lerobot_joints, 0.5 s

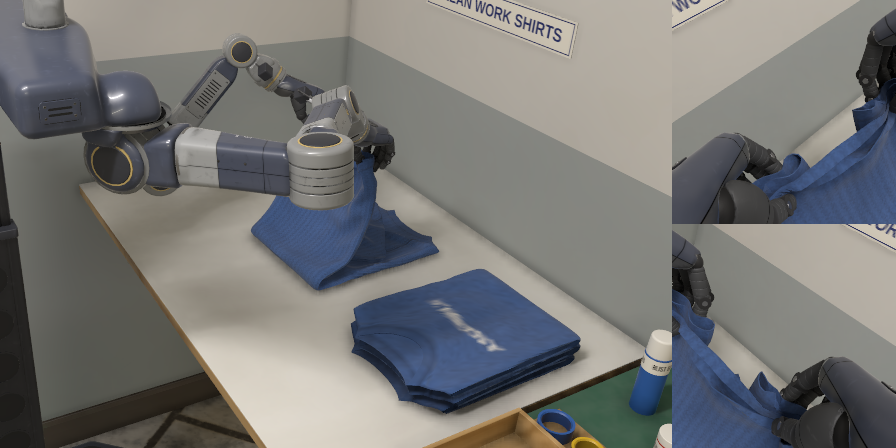R joints 47 96 -93 96 69 -40 48, 590 -103 1042, 16 25 -95, 93 28 23, 1, tips 16 50 123, 22 65 125, 5 66 125, -12 57 121, -27 62 109. L joints -8 44 1 96 16 -90 0, 591 67 1042, 17 -25 -95, -93 28 -24, 1, tips 16 -50 122, 21 -66 125, 4 -65 124, -12 -57 120, -28 -62 110. Torso joints 579. Base. Camera -278 -1287 1692, 50 72 -47, 84 -54 7
{"right_j1.pos": 46.6, "right_j2.pos": 95.9, "right_j3.pos": -92.6, "right_j4.pos": 96.3, "right_j5.pos": 69.5, "right_j6.pos": -40.1, "right_j7.pos": 47.7, "right_grip.pos": 1, "right_thumb_x.pos": 15.7, "right_thumb_y.pos": 50.1, "right_thumb_z.pos": 123.2, "right_index_x.pos": 22.2, "right_index_y.pos": 65.5, "right_index_z.pos": 125.3, "right_middle_x.pos": 4.6, "right_middle_y.pos": 66.4, "right_middle_z.pos": 125.4, "right_ring_x.pos": -12.4, "right_ring_y.pos": 56.9, "right_ring_z.pos": 120.6, "right_little_x.pos": -27.1, "right_little_y.pos": 61.5, "right_little_z.pos": 108.9, "left_j1.pos": -7.6, "left_j2.pos": 44.0, "left_j3.pos": 0.6, "left_j4.pos": 95.7, "left_j5.pos": 15.8, "left_j6.pos": -89.7, "left_j7.pos": 0.1, "left_grip.pos": 1, "left_thumb_x.pos": 16.1, "left_thumb_y.pos": -49.6, "left_thumb_z.pos": 122.2, "left_index_x.pos": 21.4, "left_index_y.pos": -65.6, "left_index_z.pos": 125.5, "left_middle_x.pos": 4.3, "left_middle_y.pos": -64.9, "left_middle_z.pos": 124.5, "left_ring_x.pos": -12.4, "left_ring_y.pos": -57.2, "left_ring_z.pos": 120.1, "left_little_x.pos": -27.8, "left_little_y.pos": -62.4, "left_little_z.pos": 109.6, "t1.pos": 579.2, "forward.pos": 0.0, "left.pos": 0.0, "turn_left.pos": 0.0}

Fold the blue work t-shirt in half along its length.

{"right_j1.pos": 46.9, "right_j2.pos": 96.0, "right_j3.pos": -92.5, "right_j4.pos": 96.8, "right_j5.pos": 69.2, "right_j6.pos": -40.2, "right_j7.pos": 48.1, "right_grip.pos": 0, "right_thumb_x.pos": 20.3, "right_thumb_y.pos": 83.1, "right_thumb_z.pos": 103.2, "right_index_x.pos": 20.3, "right_index_y.pos": 43.6, "right_index_z.pos": 117.7, "right_middle_x.pos": 4.8, "right_middle_y.pos": 54.0, "right_middle_z.pos": 120.8, "right_ring_x.pos": -12.3, "right_ring_y.pos": 56.4, "right_ring_z.pos": 120.4, "right_little_x.pos": -27.1, "right_little_y.pos": 61.6, "right_little_z.pos": 108.9, "left_j1.pos": -7.6, "left_j2.pos": 43.9, "left_j3.pos": 0.6, "left_j4.pos": 96.3, "left_j5.pos": 15.7, "left_j6.pos": -90.0, "left_j7.pos": 0.2, "left_grip.pos": 0, "left_thumb_x.pos": 20.6, "left_thumb_y.pos": -79.8, "left_thumb_z.pos": 103.2, "left_index_x.pos": 20.2, "left_index_y.pos": -43.5, "left_index_z.pos": 117.6, "left_middle_x.pos": 4.6, "left_middle_y.pos": -56.4, "left_middle_z.pos": 121.9, "left_ring_x.pos": -12.3, "left_ring_y.pos": -56.7, "left_ring_z.pos": 119.8, "left_little_x.pos": -27.9, "left_little_y.pos": -62.5, "left_little_z.pos": 109.5, "t1.pos": 579.2, "forward.pos": 48.8, "left.pos": 0.7, "turn_left.pos": 0.1}
